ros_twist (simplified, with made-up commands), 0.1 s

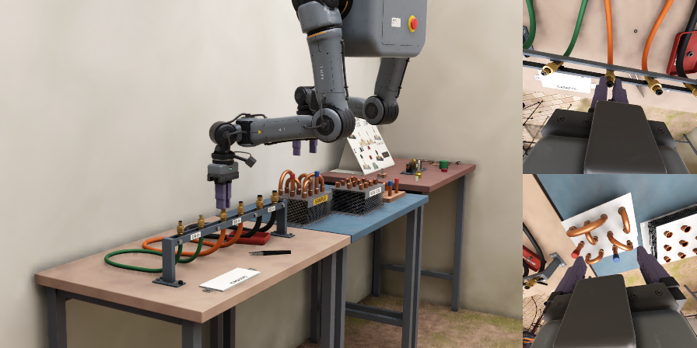R 476 -327 254, 0 0 -100, 0 -100 0, 94. L 305 317 171, 0 0 -100, 15 -99 0, 14. Base. Camera -1073 1828 592, 62 -76 -16, -77 -63 1

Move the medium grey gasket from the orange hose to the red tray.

right_twist: {linear: {x: 0.000, y: 0.000, z: 0.000}, angular: {x: 0.00, y: 0.00, z: 0.00}}
right_gripper: {position: 0.094}
left_twist: {linear: {x: 0.000, y: 0.000, z: 0.000}, angular: {x: 0.00, y: 0.00, z: 0.00}}
left_gripper: {position: 0.000}
cmd_vel: {linear: {x: 0.000, y: 0.000}, angular: {z: 0.00}}
